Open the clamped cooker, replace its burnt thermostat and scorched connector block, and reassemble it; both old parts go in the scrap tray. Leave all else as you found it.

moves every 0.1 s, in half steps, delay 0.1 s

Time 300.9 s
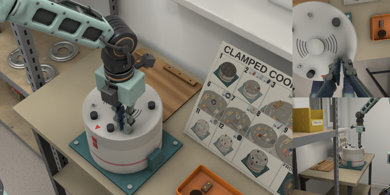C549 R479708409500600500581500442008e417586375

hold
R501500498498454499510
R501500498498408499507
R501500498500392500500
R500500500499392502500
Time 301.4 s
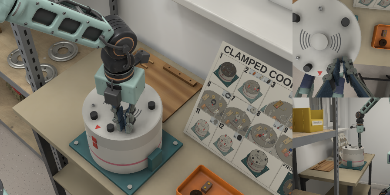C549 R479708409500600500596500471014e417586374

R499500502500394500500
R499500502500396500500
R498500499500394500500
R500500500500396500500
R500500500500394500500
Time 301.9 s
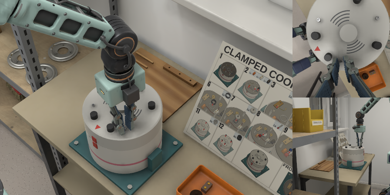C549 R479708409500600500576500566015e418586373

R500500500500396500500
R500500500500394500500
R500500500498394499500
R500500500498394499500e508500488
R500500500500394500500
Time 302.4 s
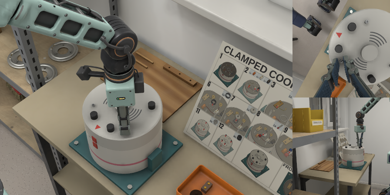C549 R479708409500600500485500599015e419586371

R501500498500394500500
R500500500500396500500
R500500500499396502500
R500500500500392500500
R500500500500394500500
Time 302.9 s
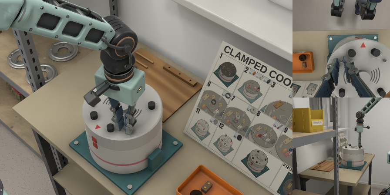C549 R479708408500600500408500540015e420586369

R500500500498396499500
R502500501500396500500
R500500500500394500500
R500500500500396500500
R500500500500394500500
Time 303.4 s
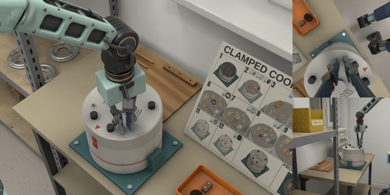C549 R479708409500600500417500444015e422586367

R500500500500394500500
R500500500500408500485
R500500500500484500500
R500500500500562500500
R500500500500596500500
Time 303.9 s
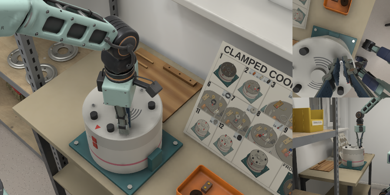C549 R479708409500600500476500403009e423586365

R500500500500600500500
R500500500500602500500
R500500500500604500500
R500500500500602500500
R500500500500600500500
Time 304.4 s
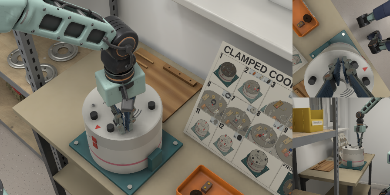C549 R479708408500600500407500463008e421586368

R500500500500604500500
R502500501500604500500
R502500501500602500500
R502500501500602500500
R502500501500602500500e500500500
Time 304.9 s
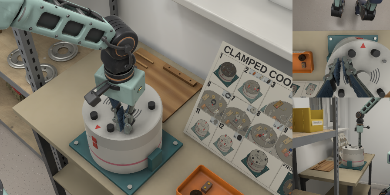C549 R479708408500600500417500556008e420586370

R502500501501602498500
R502500501501600498500
R503500499500600500500
R503500499500602500500
R503502499500602500500
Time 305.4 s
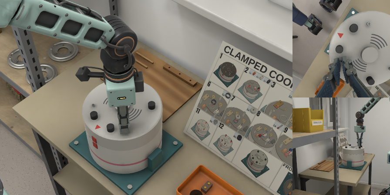C549 R479708409500600500499500600008e419586371

R503502499501602498500
R503500499501600498500
R503502499500600500500
R503502499500604500500
R501502496500602500500
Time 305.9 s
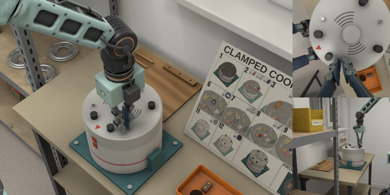C549 R479708409500600500582500557008e418586373

R501502496500602500500
R501502498498600499500
R501502498498600499500
R501502498500602500500
R499502497500596500500
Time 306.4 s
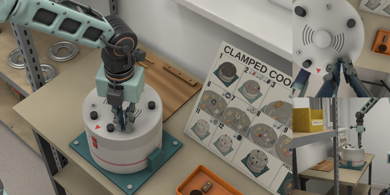C549 R479708409500600500593500464008e417586375

R499502497500558500500
hold
hold
hold
R499500497499454502510
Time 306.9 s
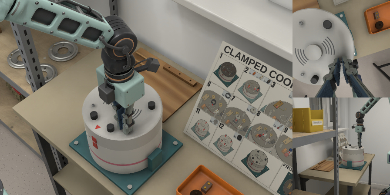C549 R479708409500600500568500426008e417586375

R499500497497408501507
R500502500498388499500
R499500502500388500500
R500500500500392500500
R500500500500390500500e507500487
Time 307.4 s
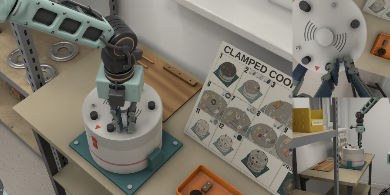C549 R479708409500600500600500494015e418586374

R500500500500388500500
R501500498500392500500
R500500500500390500500
R500500500500392500500
R500500500500392500500
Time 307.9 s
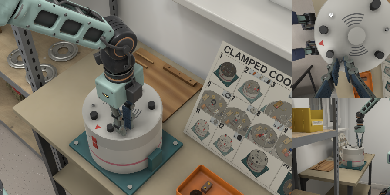C549 R479708408500600500555500583015e419586372

R500500500500392500500
R502500501498392499500
R502500501498392499500
R500500500499390502500
R500500500499388502500
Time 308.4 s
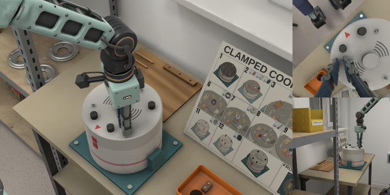C549 R479708409501600500457500590015e419586370

R500500500500390500500
R498500499500390500500
R498500499500392500500
R500500500500390500500
R500500500500392500500
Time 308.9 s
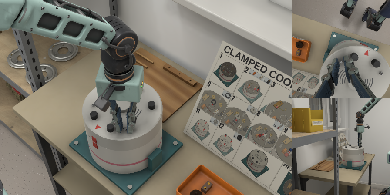C549 R479708409500600500400500507015e420586369

R500500500500392500500e509502486
R500500500500390500500
R503500499500392500500
R500500500500390500500
R500500500500406500485
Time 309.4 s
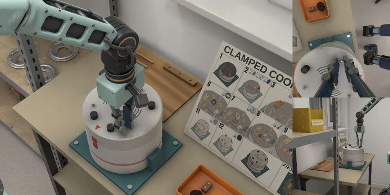C549 R479708408500600500444500417015e423586366

R500500500500480500500
R500502500500560500500
R498502499500596500500
R500500500500604500500
R500500500500604500500
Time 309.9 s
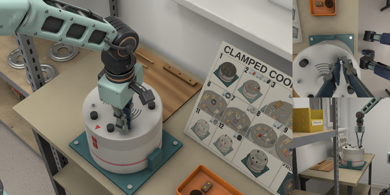C549 R479708409500600501442500418008e422586366

R500500500500602500500
R500500500500602500500
R500500500500604500500
R502500501500600500500
R502500501500600500500
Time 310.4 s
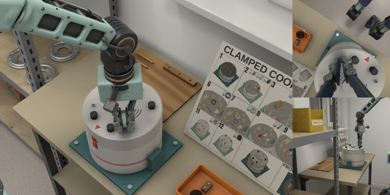C549 R479708408500600500400500504008e421586368

R502500501500602500500
R502500501500602500500
R502500501500602500500
R502502501500602500500
R502502501501602498500
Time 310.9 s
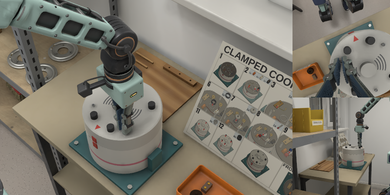C549 R479708409500600500446500584008e420586371

R503500499501600498500
R503502499500602500500
R503502499500602500500
R503502499500602500500
R503502499500600500500
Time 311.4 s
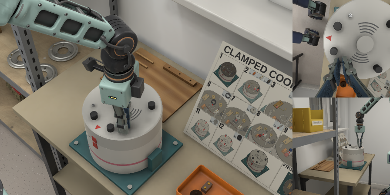C549 R479708409500600500539500592008e419586372

R503502499500602500500e501500498
R503502497500602500500
R501502496500602500500
R501502496498602499500
R501502498498602499500
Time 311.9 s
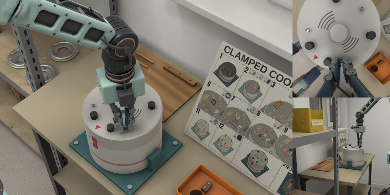C549 R479708409499600501598500520008e418586373

R501502498498602499500
R501502498500604500500
R499502497500594500500
R499502497500558500500
hold
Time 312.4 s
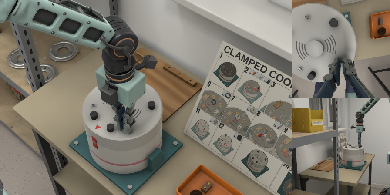C549 R479708409500600500573500432008e417586375

R499502497498504499500
hold
hold
R499500497499456502510
R499500497499412502507
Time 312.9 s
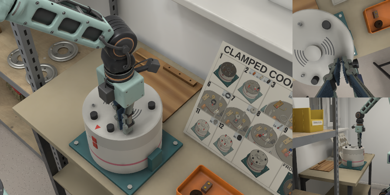C549 R479708409500600500566500425008e417586375

R499500497500398500500
R500500500500398500500
R499500502500396500500
R499500502500396500500
R500500500500400500500
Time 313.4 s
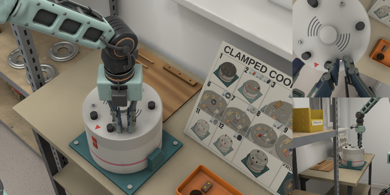C549 R479708409500600500600500507015e418586374

R500500500500396500500
R502500501500398500500
R501500498500400500500
R500500500500398500500
R500500500500398500500
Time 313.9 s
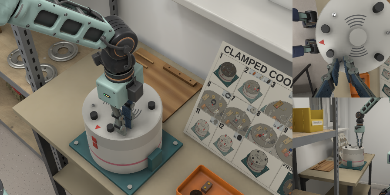C549 R479708409500600500550500586015e418586372

R500500500500398500500
R500500500500398500500
R500500500498398499500e508500488
R500500500498398499500
R500500500500396500500
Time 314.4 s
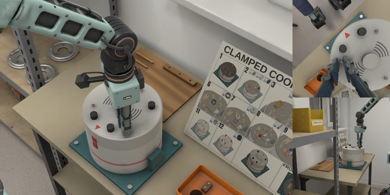C549 R479708409500600500458500591015e419586370

R500500500500400500500
R500500500500398500500
R500500500499396502500
R500500500500400500500
R500500500500400500500
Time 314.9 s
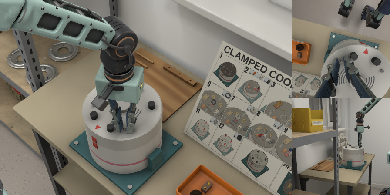C549 R479708409500600500401500515015e421586368

R500500500500396500500
R502502501500396500500
R500500500500398500500
R500500500500396500500
R501502498500400500500
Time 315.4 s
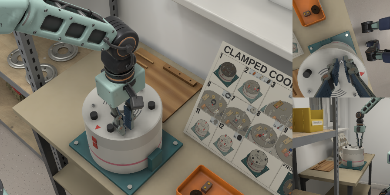C549 R479708409500600500433500426015e422586366

R500502500500414500485
R500502500500482500500
R500502500500560500500
R500500500500596500500
R500500500500602500500
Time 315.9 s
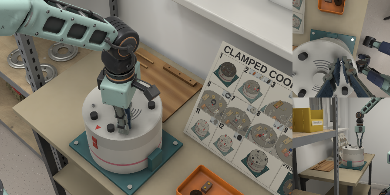C549 R479708409500600500460500408008e423586366

R500500500500604500500
R500500500500602500500
R500500500500602500500
R500500500500600500500
R500500500500602500500
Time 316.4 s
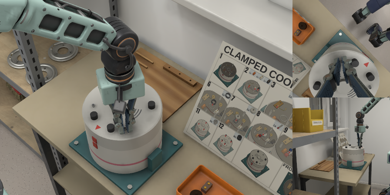C549 R479708408500600500402500482007e421586368

R502500501500602500500
R502500501500604500500
R502500501500600500500
R502500501500602500500
R502500501500602500500e500500500
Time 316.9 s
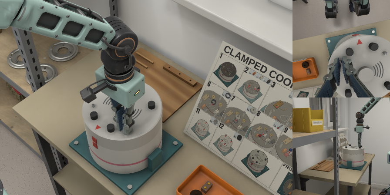C549 R479708409500600500430500571007e420586370

R502500501500600500500
R503500499501602498500
R503500499501604498500
R503500499500602500500
R503500499500602500500
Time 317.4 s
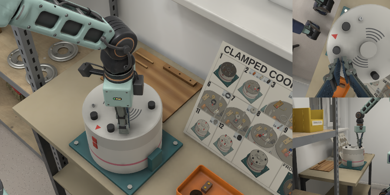C549 R479708409500600500518500598007e419586371

R503500499500602500500
R503500499500602500500
R501500498498602499500
R501500498498602499500
R501500498500600500500
